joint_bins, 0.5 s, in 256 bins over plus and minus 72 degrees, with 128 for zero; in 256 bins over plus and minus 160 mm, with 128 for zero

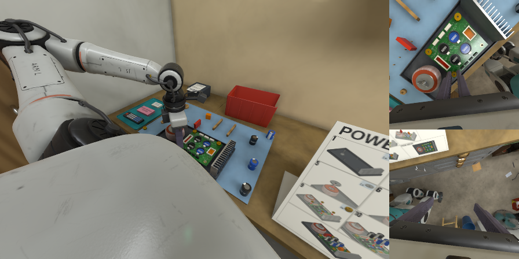R joints 30 116 -7 120 123 -99 24, 275 -416 216, 0 0 -100, 0 -100 0, 128. L joints 40 113 -44 138 -79 76 -166, 251 396 54, 0 0 -100, -30 -95 0, 16. Torso joints 364. Base. Head 58 42. Camera 115 70 440, 40 63 -67, 84 -54 0

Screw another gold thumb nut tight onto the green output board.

128 128 128 128 128 128 128 255 128 128 128 128 128 128 126 62 128 128 128 128 128 128
